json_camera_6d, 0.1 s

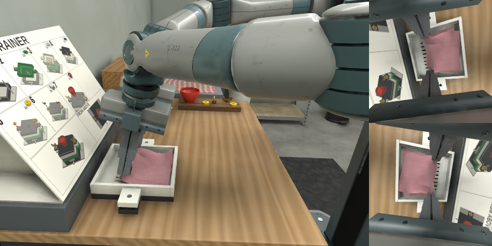R -125 48 709, -25 89 38, -97 -26 -5, 2. L -131 98 594, -26 85 45, 96 26 6, 2. Base. Camera 406, 3 -91 -42
{"right": {"position": [-0.125, 0.048, 0.709], "rotation": [-0.058, 0.381, -0.923, -0.965, -0.257, -0.046], "gripper": 0.002}, "left": {"position": [-0.131, 0.098, 0.594], "rotation": [0.071, -0.452, 0.889, 0.963, 0.263, 0.057], "gripper": 0.002}, "base": [0.000, 0.000, 0.000]}

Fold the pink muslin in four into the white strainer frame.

{"right": {"position": [-0.145, 0.062, 0.716], "rotation": [-0.057, 0.384, -0.922, -0.961, -0.272, -0.054], "gripper": 0.005}, "left": {"position": [-0.152, 0.113, 0.601], "rotation": [0.071, -0.449, 0.891, 0.959, 0.275, 0.062], "gripper": 0.000}, "base": [0.000, 0.000, 0.000]}
